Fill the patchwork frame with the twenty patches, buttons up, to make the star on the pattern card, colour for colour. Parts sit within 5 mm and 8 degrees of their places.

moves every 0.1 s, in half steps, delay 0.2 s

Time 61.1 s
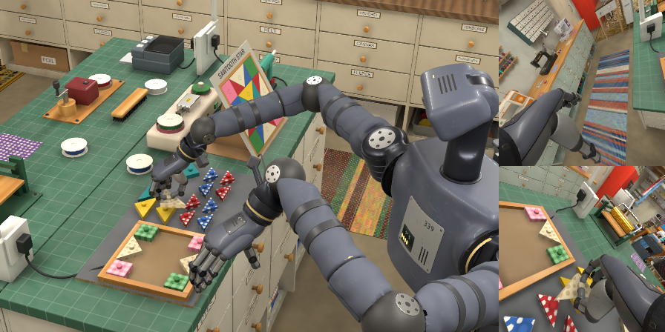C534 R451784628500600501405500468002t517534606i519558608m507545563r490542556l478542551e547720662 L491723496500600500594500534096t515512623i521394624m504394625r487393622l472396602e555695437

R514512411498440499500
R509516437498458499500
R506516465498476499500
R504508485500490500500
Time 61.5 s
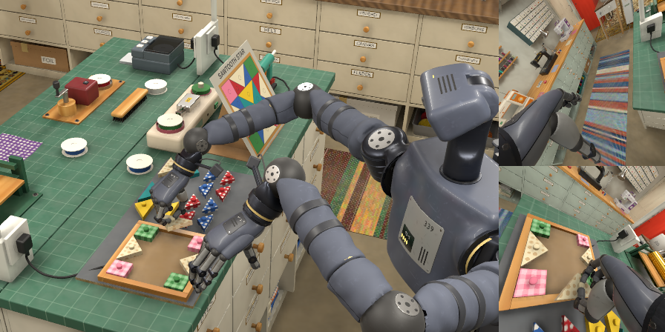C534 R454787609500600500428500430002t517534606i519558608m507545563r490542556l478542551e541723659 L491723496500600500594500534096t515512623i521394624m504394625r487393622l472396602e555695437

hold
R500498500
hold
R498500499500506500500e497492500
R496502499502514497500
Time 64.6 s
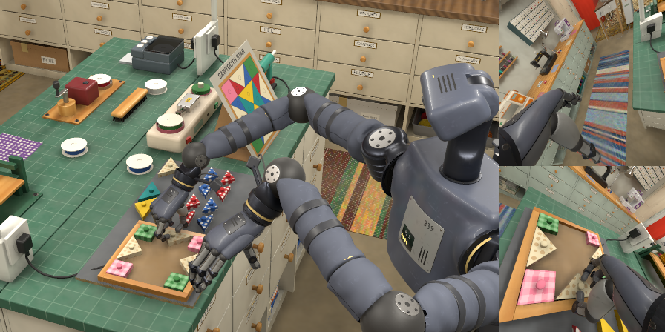C534 R454794608502600503425503433010t517529606i519564608m507544565r490541558l478541552e538724657 L491723496500600500594500534096t515512623i521394624m504394625r487393622l472396602e555695437

R500490500m499500505r500500503l501498505
R500476500r500500502
R501464508499506502500t500498500i499502500r500500502
R499460524499514502500m500500501r500500502l500500502
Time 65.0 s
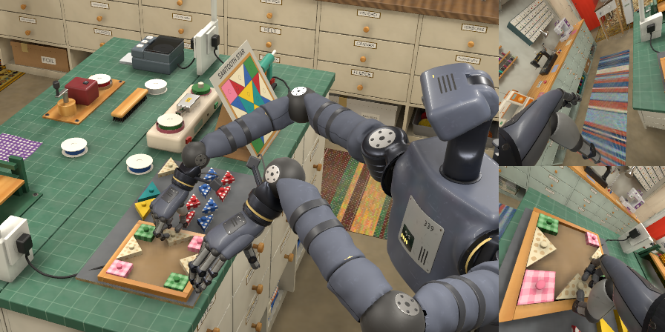C534 R454792608502600503425503433009t517530606i518564608m506543573r490540562l478539558e539724658 L491723496500600500594500534096t515512623i521394624m504394625r487393622l472396602e555695437

R496468552500528500500r500500502
R494480578500542500500r500500502
R492490601499554502500r500500502
R490494617500562503500
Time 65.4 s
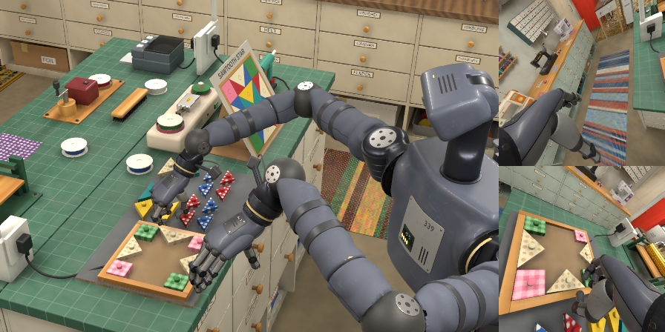C534 R453786618502600502414502449012t517528606i517566608m506543574r490540565l478539559e544721661 L491723496500600500594500534096t515512623i521394624m504394625r487393622l472396602e555695437

R491496623500568503500
R490498624500568503500
R490500624500568500500
R490500624500568500500
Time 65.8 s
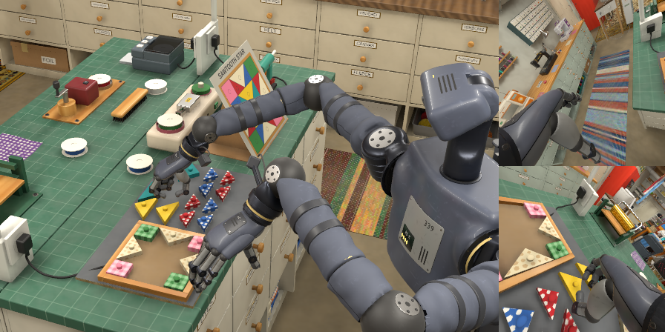C534 R451785643501600501400501494012t517528606i517566608m506543574r490540566l478539560e550718664 L491723496500600500594500534096t515512623i521394624m504394625r487393622l472396602e555695437

R490502624502568501500
R490504624502568501500
R490506617502566501500
R490512610502560501500
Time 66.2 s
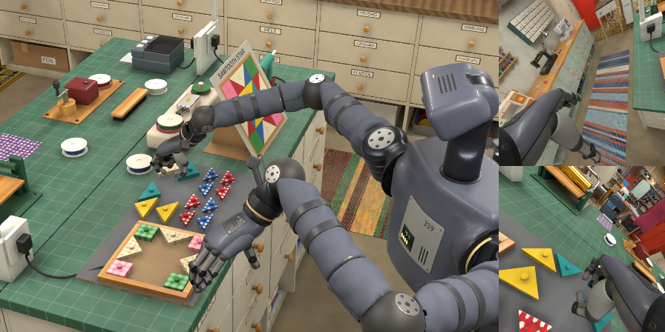C534 R448785670501600500410500543012t517528606i517566608m506543574r490540566l478539560e549719663 L491723496500600500594500534096t515512623i521394624m504394625r487393622l472396602e555695437

R492518591500550500500
R493522562500536500500
R497518535502520501500
hold
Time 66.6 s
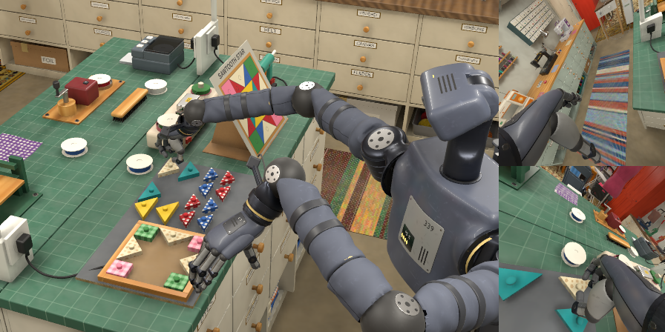C534 R446788689500600499431501573012t517528606i517566608m506543574r490540566l478539560e542723659 L491723496500600500594500534096t515512623i521394624m504394625r487393622l472396602e555695437

hold
R500500497500500500500
hold
hold
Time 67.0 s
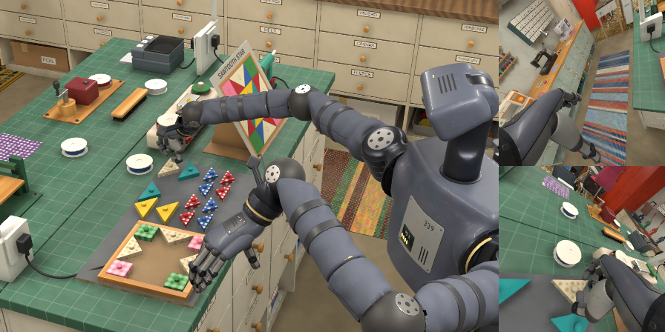C534 R446789691500600500434500575012t517528606i517566608m506543574r490540566l478539560e541724659 L491723496500600500594500534096t515512623i521394624m504394625r487393622l472396602e555695437

R500514497
R501528498
R501530498
R500524500t500504500i500496500e491500496
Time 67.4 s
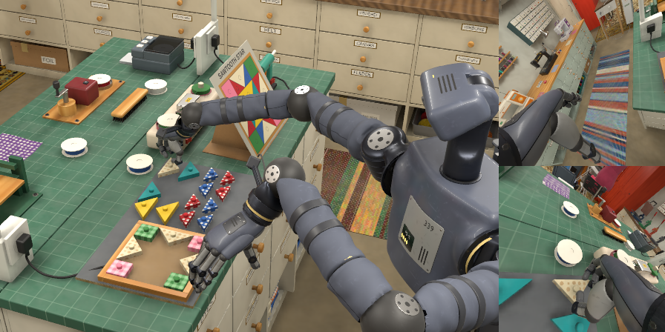C534 R446793691500600500434500575012t517528606i517566608m506543574r490540566l478539560e540724658 L491723496500600500594500534096t515512623i521394624m504394625r487393622l472396602e555695437

R500516500t500505500i501495500
R500506500
Ri501495500
Rt500497500i500495500
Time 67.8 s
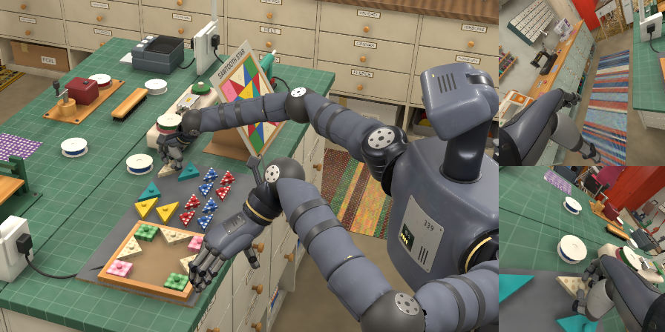C534 R446796691500600500434500575006t517532606i518562608m506543574r490540566l478539560e539725658 L491723496500600500594500534096t515512623i521394624m504394625r487393622l472396602e555695437

Ri500495500
Rt500498500i500499500
Rt500504499i500498499m500500499r500500499l501500499
Rt501508497i501495497m500500497r500500497l501500497
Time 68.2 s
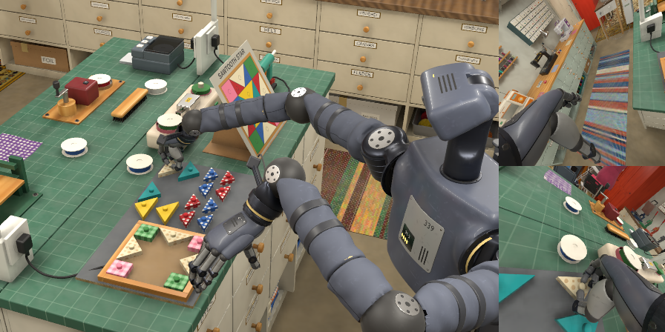C534 R446796691500600500434500575006t517529606i518558608m506543574r490540566l478539560e539725658 L491723496500600500594500534096t515512623i521394624m504394625r487393622l472396602e555695437

Rt501510496i502492496
R501488498m500500497r500500497
R501470498t501508497i502491496m500500497r500500497l500500498
R500454490500496500500m500500497l501500498
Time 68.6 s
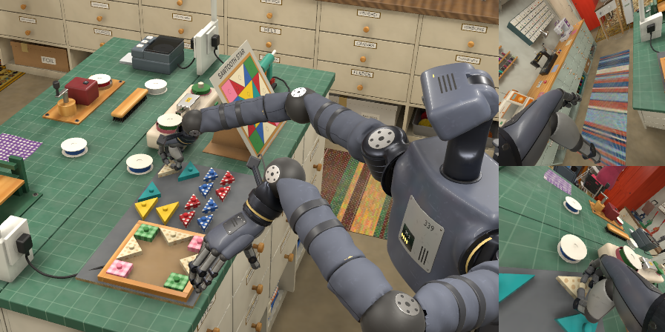C534 R446796691500600500434500575002t518533606i519557607m506543571r490540563l479539557e539724658 L491723496500600500594500534096t515512623i521394624m504394625r487393622l472396602e555695437

R500448473500490500500t501508497i501490495m500500497r500500497l501501498
R497456440500478500500m500500497r500500497l500501498
R495472409500466500500
R493486385501456498500t501509496m500500497r500501497l500500498
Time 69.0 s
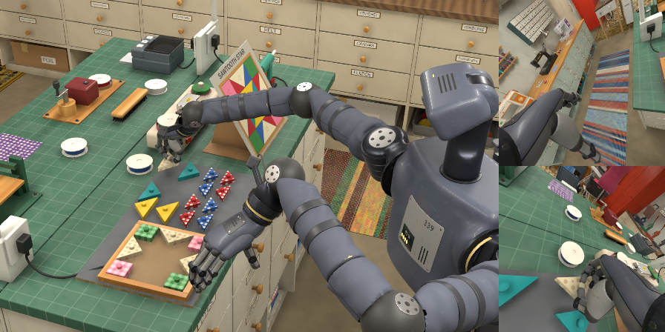C534 R446786685499600500428500569002t518533606i520557608m506543567r490540560l479540554e543721660 L491723496500600500594500534096t515512623i521394624m504394625r487393622l472396602e555695437

R494494371500452500500
R494498364498450499500m500501498l500501498
R494498364498448499500
R493500362498448499500i500490494m500501499r499501499
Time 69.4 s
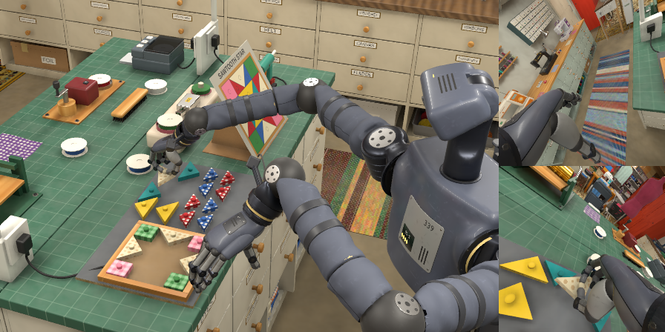C534 R445784658500600501409500542002t518534606i520557608m506544564r490541557l479541552e546720662 L491723496500600500594500534096t515512623i521394624m504394625r487393622l472396602e555695437

R494500364498448499500
R494500364500448500500
R493500365499450502500m500501499r500502499
R493500362497450500500e455510474
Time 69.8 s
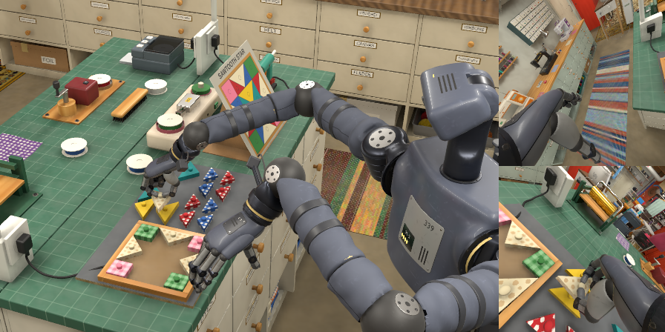C534 R444784629500600501400500504002t518533607i518557608m506545563r490541556l478542551e541722659 L491723496500600500594500534096t515512623i521394624m504394625r487393622l472396602e555695437

R494500364498448499500
R491498364500448500500
R494502364500450500500
R494504371500452500500
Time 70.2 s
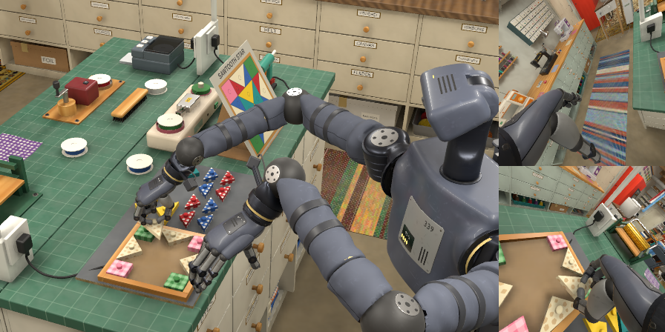C534 R442784600500600501406500467003t518533607i518557608m506545563r490543556l478542551e532725652 L491723496500600500594500534096t515512623i521394624m504394625r487393622l472396602e555695437

R495508379498454499500
R496512405497464500500
R497516433499476502500
R499514464500486500500
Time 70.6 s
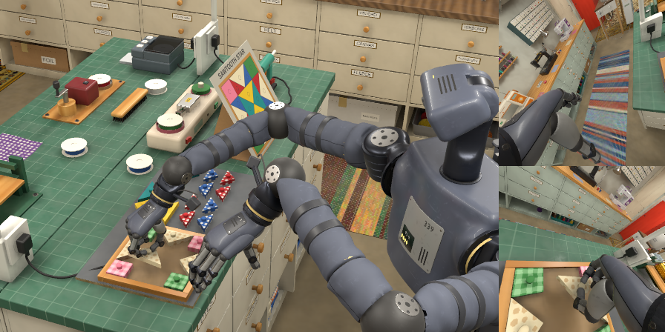C534 R441786575500600500421500438003t518533607i518557608m506545563r490543556l478542551e521729642 L491723496500600500594500534096t515512623i521394624m504394625r487393622l472396602e555695437

R500506487
hold
hold
R500500500499500502500
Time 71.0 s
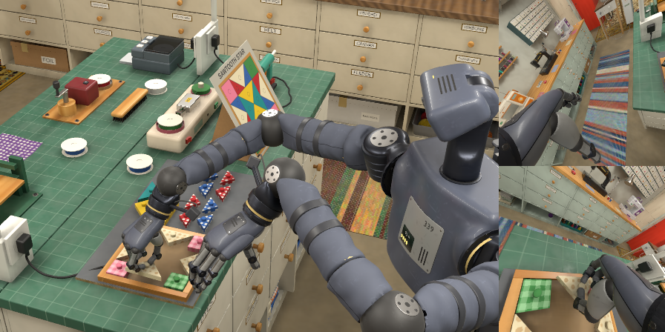C534 R441788570500600500425500434003t518533607i518557608m506545563r490543556l478542551e519731639 L491723496500600500594500534096t515512623i521394624m504394625r487393622l472396602e555695437

R501508498499498502500
R501518498500496500500
R500522500500496500500
R498522499
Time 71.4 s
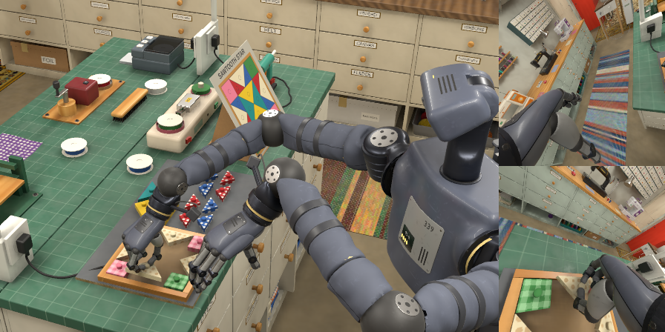C534 R441789570500600500426500433003t518533607i518557608m506545563r490543556l478542551e519731639 L491723496500600500594500534096t515512623i521394624m504394625r487393622l472396602e555695437

R500518497
R500514497
R500510500
R500508500
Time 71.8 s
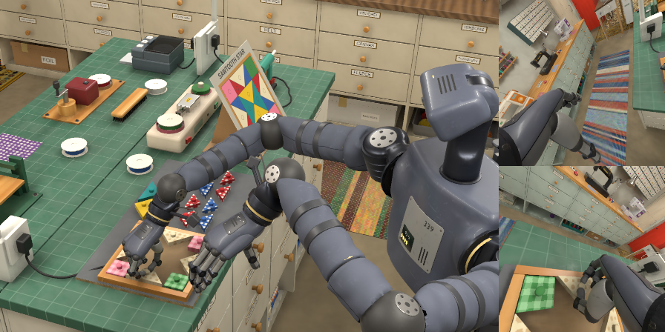C534 R441793570500600500427500432003t518533607i518557608m506545563r490543556l478542551e518733638 L491723496500600500594500534096t515512623i521394624m504394625r487393622l472396602e555695437

hold
hold
hold
Rt500504498i501495497
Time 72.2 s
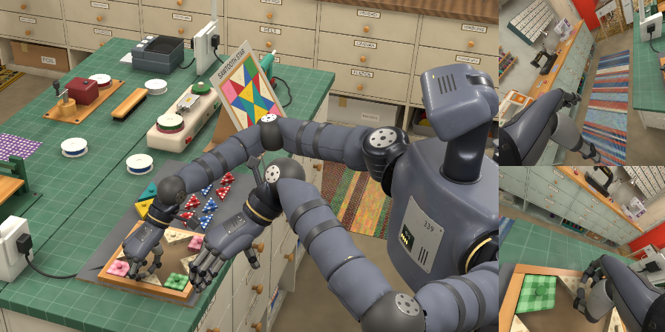C534 R441794570500600500427500432004t518533607i518558609m506545563r490543556l478542551e518733638 L491723496500600500594500534096t515512623i521394624m504394625r487393622l472396602e555695437

Rt501500500i500499500
Rt500498500i500501500
Rt500497501i500503500
Rt500496500i500504499
Rt500495501i499506499m500499503r500499502l500499502
Rt499498499m500499506r500497503l500499504
Rt499501499r500498506l500499503
Rm500500506r500499504l501498503
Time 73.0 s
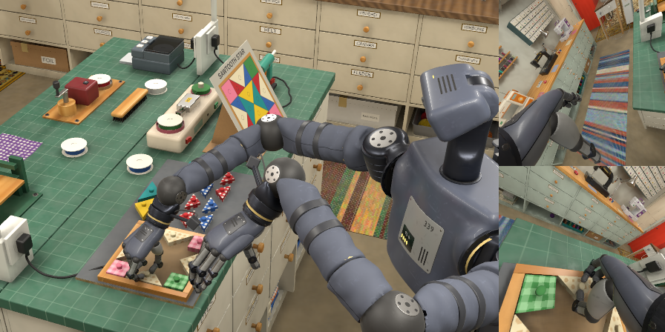C534 R441794570500600500427500432011t518528607i518563608m506545564r490542557l478541552e518733638 L491723496500600500594500534096t515512623i521394624m504394625r487393622l472396602e555695437

Rm500500505l501498503
R501490498i500499500m500499505r500501504l501499503
R501474498m500500502e499482504
R503464510t500498500i500501500m500500502r500500502l500500502
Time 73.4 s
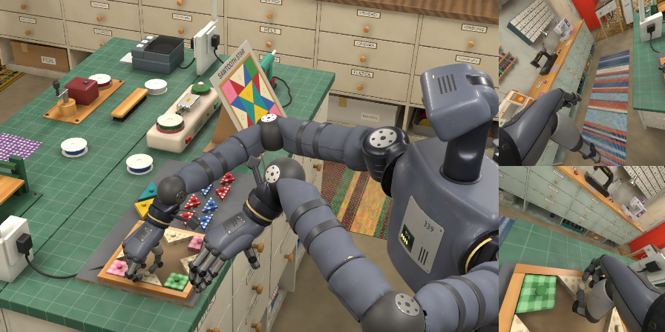C534 R441794570500600500427500432010t517530606i517565608m506544571r490540562l479539556e518733638 L491723496500600500594500534096t515512623i521394624m504394625r487393622l472396602e555695437

R510462527r500500502
R518468553
R528480586r500499501l500500501
R538492610500502500500
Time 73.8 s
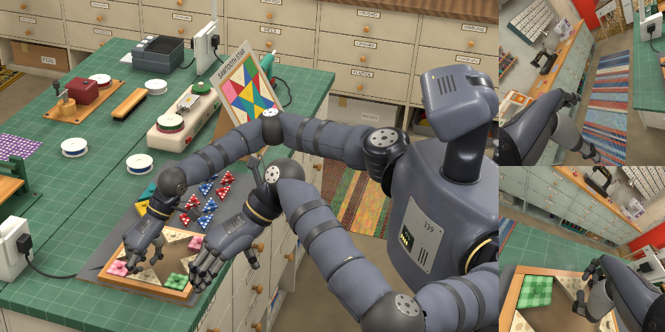C534 R442787573499600500427499432012t517528606i518566608m506544574r490541565l478539559e521729643 L491723496500600500594500534096t515512623i521394624m504394625r487393622l472396602e555695437

R543494624
R545498628500502497500
R543502629
R541506625500502500500
